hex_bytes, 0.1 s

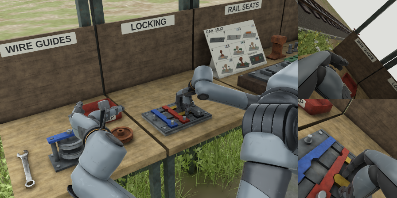R 125 624 1122, 1 100 0, -52 0 86, 21, tips 17 28 124, 25 65 125, 6 65 125, -14 43 56. L -153 355 669, 29 11 95, 96 -10 -28, 96, tips 17 13 122, 29 -106 123, 6 -107 125, -18 -107 121. Base. Camera 663, -2 44 90, 100 6 0

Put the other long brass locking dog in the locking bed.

7ED7FE77A7FF80280EAA88007CE80080782F7FF80083A8007FF7F9820800800800800800800000800800800800800800800800800800800800800800800
